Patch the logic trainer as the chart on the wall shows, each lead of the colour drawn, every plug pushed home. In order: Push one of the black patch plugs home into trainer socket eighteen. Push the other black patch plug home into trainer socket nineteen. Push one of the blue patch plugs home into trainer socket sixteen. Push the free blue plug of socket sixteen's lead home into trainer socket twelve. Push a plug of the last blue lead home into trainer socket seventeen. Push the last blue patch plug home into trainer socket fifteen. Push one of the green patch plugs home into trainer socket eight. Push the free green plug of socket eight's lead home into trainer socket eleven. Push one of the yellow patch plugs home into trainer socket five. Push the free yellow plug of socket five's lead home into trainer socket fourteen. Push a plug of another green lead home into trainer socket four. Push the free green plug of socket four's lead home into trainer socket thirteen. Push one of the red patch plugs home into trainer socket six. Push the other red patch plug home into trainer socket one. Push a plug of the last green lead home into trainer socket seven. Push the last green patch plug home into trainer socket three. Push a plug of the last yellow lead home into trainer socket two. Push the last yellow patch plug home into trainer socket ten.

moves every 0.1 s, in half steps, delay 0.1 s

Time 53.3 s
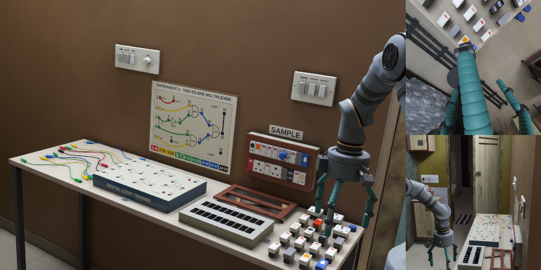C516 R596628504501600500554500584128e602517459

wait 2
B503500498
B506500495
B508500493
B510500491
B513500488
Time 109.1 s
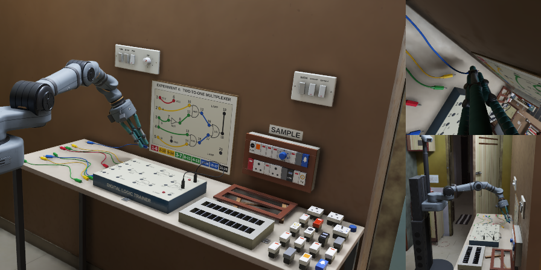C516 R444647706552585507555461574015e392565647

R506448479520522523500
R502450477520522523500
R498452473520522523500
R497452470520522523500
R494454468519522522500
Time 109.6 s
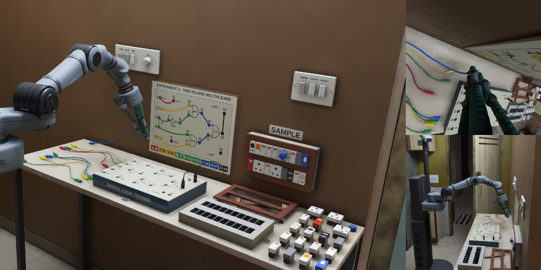C516 R445632699535592517578462550015e402547631

R491456466519522522500
R488456463520522523500
R486456462520522523500
R486458459520522523500e513460425
R483458460520522523500e510464423
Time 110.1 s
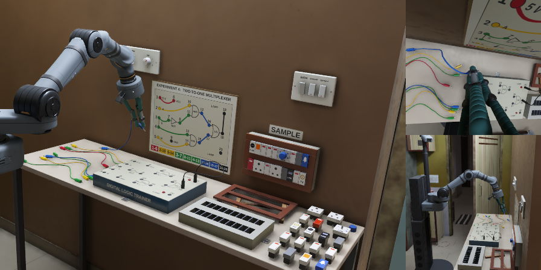C516 R442621690522593528591470527015e406536617

R484458458520520523500
R484458458520520523500
R483458460520522523500
R484458461519522522500
R486456459520520520500
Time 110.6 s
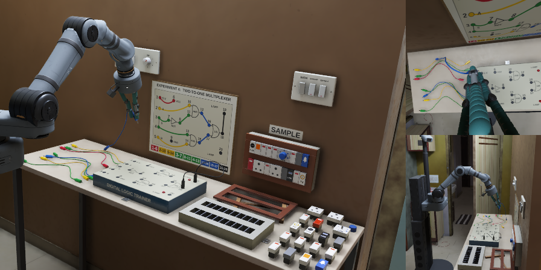C516 R437608678511589545599488500015e406524592

R486456459522520521500
R486456459520520523500
R486458459520520523500
R486458459520522523500
R484456458520522523500
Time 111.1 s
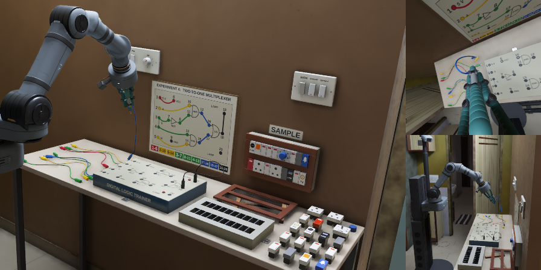C516 R432597667505579561597510480015e403517571

R484456458520520520500
R488458459520520520500
R501460456519518522500
R516466449517516518500
R537478448512510511500
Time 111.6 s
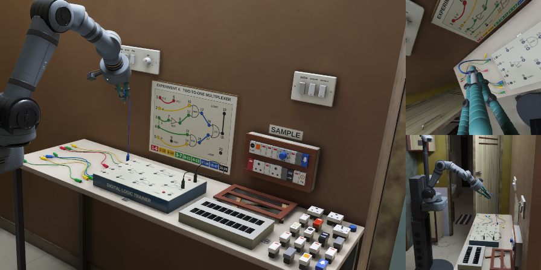C516 R430586656504569573589531466015e398514557

R554492448505506506500e515496474
R565502454e527496488
R567508457e530500493
R565510456e532506494
R564508451
